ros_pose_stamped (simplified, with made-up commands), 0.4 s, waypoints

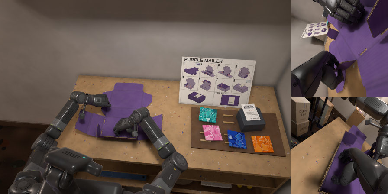R 495 -36 17, 0 0 -100, 1 100 0, 63, tips 16 8 124, 21 88 125, 4 84 125, -13 86 122, -28 88 109. L 675 119 42, 48 3 -88, -7 100 0, 0, tips 18 -36 106, 19 -51 108, 7 -45 64, -10 -41 57, -22 -41 51. Base. Camera -199 -300 1241, 62 11 -77, 12 -99 -5
right_pose: {position: {x: 0.4950, y: -0.0356, z: 0.0167}, orientation: {x: 0.003, y: 1.000, z: 0.001, w: 0.002}}
right_gripper: {position: 0.0625}
right_thumb: {thumb_x: 0.0162, thumb_y: 0.0084, thumb_z: 0.1240}
right_index: {index_x: 0.0211, index_y: 0.0876, index_z: 0.1250}
right_middle: {middle_x: 0.0039, middle_y: 0.0842, middle_z: 0.1245}
right_ring: {ring_x: -0.0125, ring_y: 0.0861, ring_z: 0.1218}
right_little: {little_x: -0.0278, little_y: 0.0881, little_z: 0.1089}
left_pose: {position: {x: 0.6746, y: 0.1192, z: 0.0420}, orientation: {x: -0.037, y: 0.969, z: 0.007, w: 0.246}}
left_gripper: {position: 0.0000}
left_thumb: {thumb_x: 0.0177, thumb_y: -0.0361, thumb_z: 0.1062}
left_index: {index_x: 0.0192, index_y: -0.0511, index_z: 0.1077}
left_middle: {middle_x: 0.0065, middle_y: -0.0448, middle_z: 0.0641}
left_ring: {ring_x: -0.0097, ring_y: -0.0410, ring_z: 0.0572}
left_little: {little_x: -0.0218, little_y: -0.0414, little_z: 0.0513}
base: {forward: 0.0000, left: 0.0000, turn_left: 0.000}

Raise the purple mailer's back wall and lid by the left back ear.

right_pose: {position: {x: 0.4941, y: -0.0402, z: 0.0000}, orientation: {x: 0.004, y: 1.000, z: -0.012, w: -0.001}}
right_gripper: {position: 0.0598}
right_thumb: {thumb_x: 0.0149, thumb_y: 0.0100, thumb_z: 0.1243}
right_index: {index_x: 0.0213, index_y: 0.0843, index_z: 0.1258}
right_middle: {middle_x: 0.0039, middle_y: 0.0849, middle_z: 0.1256}
right_ring: {ring_x: -0.0126, ring_y: 0.0860, ring_z: 0.1217}
left_pose: {position: {x: 0.6570, y: 0.1183, z: 0.0542}, orientation: {x: -0.024, y: 0.965, z: 0.007, w: 0.259}}
left_thumb: {thumb_x: 0.0187, thumb_y: -0.0473, thumb_z: 0.1002}
left_index: {index_x: 0.0212, index_y: -0.0406, index_z: 0.1011}
left_middle: {middle_x: 0.0065, middle_y: -0.0448, middle_z: 0.0630}
left_ring: {ring_x: -0.0102, ring_y: -0.0418, ring_z: 0.0565}
left_little: {little_x: -0.0214, little_y: -0.0413, little_z: 0.0513}
